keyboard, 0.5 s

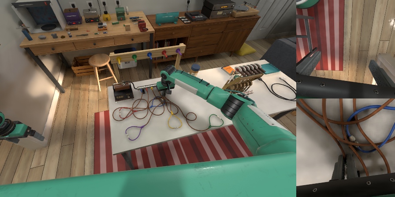R 112 678 570, -2 100 8, -97 0 -26, 6. L -592 615 219, 0 100 0, -99 0 -10, 110. Base. Head -6 52. Camera 691, 0 79 61, 100 0 0

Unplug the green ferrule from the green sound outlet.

R> f1 z20 B 0 0 0.1
